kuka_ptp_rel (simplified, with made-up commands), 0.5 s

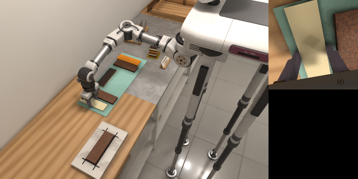R joints 6 99 -101 95 -82 78 88, 646 351 19, 0 0 -100, 1 -100 0, 50. Torso joints 665. Base. Camera 46 905 984, 33 -58 -74, -88 -47 -2

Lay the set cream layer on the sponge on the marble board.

PTP_REL {A1 0.07, A2 0.41, A3 0.40, A4 0.08, A5 0.42, A6 0.36, A7 -0.03}
GRIP(49.3)
